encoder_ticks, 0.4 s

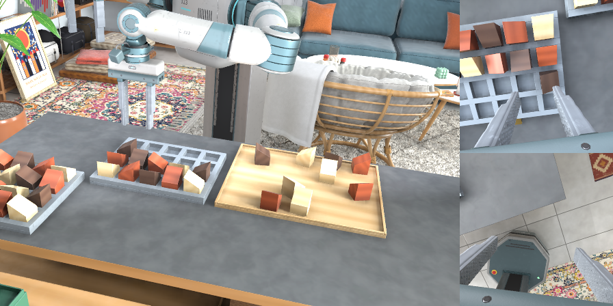R joints 107 29 -80 109 -69 102 -96, 514 -94 257, 0 0 -100, 0 -100 0, 128. L joints 92 45 -83 100 92 -97 83, 619 260 116, 1 0 -100, 46 -89 0, 56. Torso joints 620. Base. Camera 1329 1114 620, -70 -54 -47, -64 77 7
3271,2372,1137,3284,1259,3206,952,128,3093,2555,1103,3186,3098,939,2990,56,620,0,0,2048

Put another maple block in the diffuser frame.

3270,2372,1136,3284,1258,3206,952,128,3101,2729,1114,3300,3124,924,2933,56,620,0,0,2048
